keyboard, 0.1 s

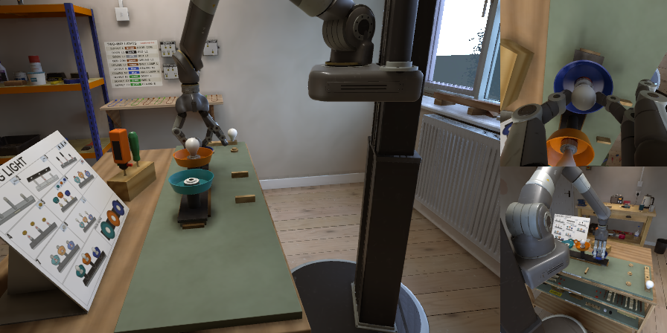R -205 331 1136, 0 100 0, 95 0 30, 37, tips 0 -32 175, 30 103 173, 0 29 178, -30 100 175. Base. Camera 476, -1 35 94, 100 3 0

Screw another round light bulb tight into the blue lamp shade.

> d1 e5 x15
